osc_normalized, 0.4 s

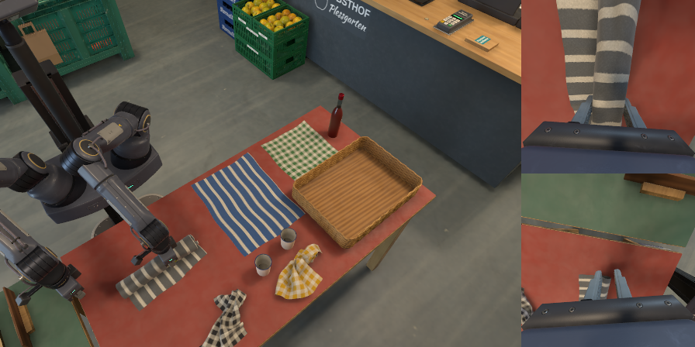R 508 -236 171, 0 0 -100, -97 -25 0, 22. L 518 36 42, -8 0 -100, -100 1 8, 51. Base. Camera 1118 1 1216, -47 36 -80, 62 78 -1

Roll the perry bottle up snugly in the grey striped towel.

[0.002, 0.000, -0.001, 0.000, 0.000, 0.000, 0.60, 0.035, -0.002, -0.019, 0.003, 0.376, -0.005, 0.25, 0.000, 0.000, 0.000]
